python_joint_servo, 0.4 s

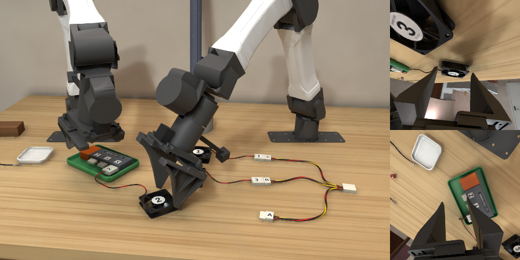R joints 24 5 116 74 98 -16, 240 -257 874, -17 -22 -96, -67 74 -5, 51. L joints 46 24 103 17 82 -10, 371 -50 825, 31 -52 -80, 86 51 0, 75. Camera 1000 4 1240, -91 -1 -41, -1 100 0
right.servo_j([0.421, 0.082, 2.017, 1.296, 1.702, -0.287])
right.gripper.move(0.051)
left.servo_j([0.810, 0.415, 1.802, 0.290, 1.433, -0.178])
left.gripper.move(0.075)

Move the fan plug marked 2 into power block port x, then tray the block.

left.servo_j([0.814, 0.445, 1.795, 0.257, 1.435, -0.175])
